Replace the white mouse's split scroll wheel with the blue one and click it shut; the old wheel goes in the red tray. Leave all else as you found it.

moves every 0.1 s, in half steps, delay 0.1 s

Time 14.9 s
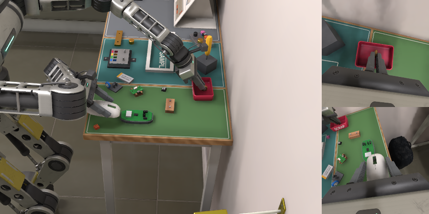C544 R462766521572569496495501400057e443700460 L542778564555583497495500400011e452709600

L500500500
hold
L500498500
L500488500
L500472500500500500503
L493448500
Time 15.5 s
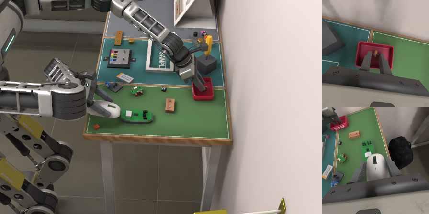C544 R462766521572569496495501400057e443700460 L542776564555583497495500400023e452707600

L481436500502504501500
L448452500503514507500
L413478500504522512500
L393494502508526514500
L387500500507528516500
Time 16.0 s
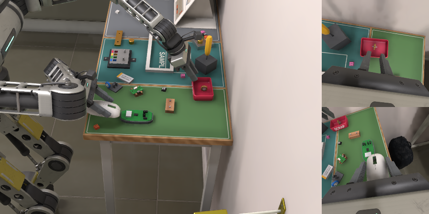C544 R462766521572569497495501400057e443700460 L528765564550586493484502401026e447698614

L386502502507528516500
L386502502507528516500
L386504502507528516500e467484545
L386504502507528516500e467486541
L386502502507528516500e467490538
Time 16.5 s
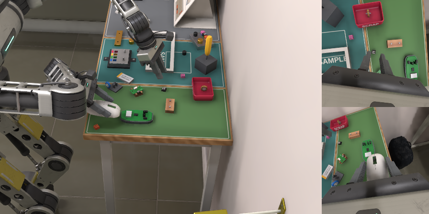C544 R462765521572569496495501400057e443700460 L498765564536592488459504409026e438693628

L385502504507528516500e466494535
L385502504507528516500e467496534
L387500503507526516500e471496527
L393502502507526516500e476494520
L405502502507524516500e481496516
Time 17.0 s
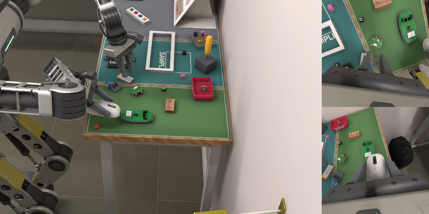C544 R462766521572569497495501400057e443700460 L469765565521597487437503422026e429692637

L430502503504516512500
L457500501503510507500
L478500501
hold
hold
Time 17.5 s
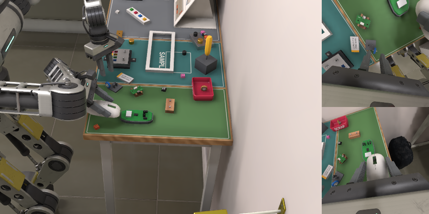C544 R462766521572569496495501400057e443700460 L455765565513598488429501430026e427692639

hold
hold
L500512500
L499526502499498502500
L501542503
L501550503500496500500
